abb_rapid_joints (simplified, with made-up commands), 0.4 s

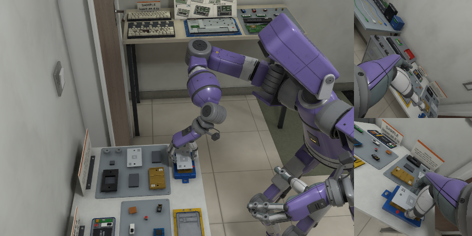R joints 145 53 -118 129 -124 84 -72, 496 -207 46, 1 -1 -100, 88 -47 1, 51, tips 14 10 124, 24 76 125, 6 76 125, -10 43 56. L joints 91 50 -3 104 84 -88 88, 547 233 342, 18 -93 -31, -91 -28 31, 96, tips 15 12 123, 21 -106 124, 4 -106 125, -13 -107 122. Torso joints 312. Base. Camera 1032 613 1029, -41 -66 -63, -85 53 -1
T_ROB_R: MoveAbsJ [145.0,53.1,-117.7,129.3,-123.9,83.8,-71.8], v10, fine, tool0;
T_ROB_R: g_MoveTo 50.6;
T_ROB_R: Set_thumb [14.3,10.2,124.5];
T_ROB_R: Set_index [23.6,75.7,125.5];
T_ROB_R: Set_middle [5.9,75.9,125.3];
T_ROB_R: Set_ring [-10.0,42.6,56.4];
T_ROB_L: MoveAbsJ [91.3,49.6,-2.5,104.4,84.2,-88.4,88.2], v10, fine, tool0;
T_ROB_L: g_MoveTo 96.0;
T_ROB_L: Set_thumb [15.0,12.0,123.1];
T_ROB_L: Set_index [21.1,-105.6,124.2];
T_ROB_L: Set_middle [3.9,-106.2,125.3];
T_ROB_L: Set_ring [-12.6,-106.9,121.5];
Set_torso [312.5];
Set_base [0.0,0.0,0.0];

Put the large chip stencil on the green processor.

T_ROB_R: MoveAbsJ [144.6,53.0,-117.9,129.2,-124.4,83.6,-71.5], v10, fine, tool0;
T_ROB_R: g_MoveTo 35.6;
T_ROB_R: Set_thumb [16.5,32.3,122.2];
T_ROB_R: Set_index [22.6,65.5,124.2];
T_ROB_R: Set_middle [5.6,65.5,122.8];
T_ROB_R: Set_ring [-9.9,42.0,56.7];
Set_base [0.1,-0.1,0.0];
